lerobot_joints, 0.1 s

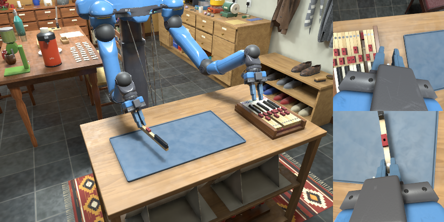R joints 4 19 117 9 -101 -11, 599 -218 91, 58 12 -81, 20 -98 0, 12. L joints 15 49 76 20 -94 -26, 754 319 170, 58 -20 -79, -32 -95 0, 22. Torso joints 546. Base. Camera 1559 -523 775, -78 35 -52, 43 90 -2
{"right_j1.pos": 4.0, "right_j2.pos": 19.4, "right_j3.pos": 116.6, "right_j4.pos": 9.1, "right_j5.pos": -101.2, "right_j6.pos": -10.8, "right_grip.pos": 12, "left_j1.pos": 14.8, "left_j2.pos": 49.4, "left_j3.pos": 76.3, "left_j4.pos": 19.6, "left_j5.pos": -93.6, "left_j6.pos": -26.4, "left_grip.pos": 24, "t1.pos": 545.8, "forward.pos": 0.0, "left.pos": 0.0, "turn_left.pos": 0.0}

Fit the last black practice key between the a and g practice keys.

{"right_j1.pos": 3.5, "right_j2.pos": 22.2, "right_j3.pos": 112.8, "right_j4.pos": 14.0, "right_j5.pos": -101.3, "right_j6.pos": -16.9, "right_grip.pos": 0, "left_j1.pos": 13.2, "left_j2.pos": 49.4, "left_j3.pos": 76.3, "left_j4.pos": 23.3, "left_j5.pos": -95.5, "left_j6.pos": -31.7, "left_grip.pos": 36, "t1.pos": 545.8, "forward.pos": 0.0, "left.pos": 0.1, "turn_left.pos": 0.0}
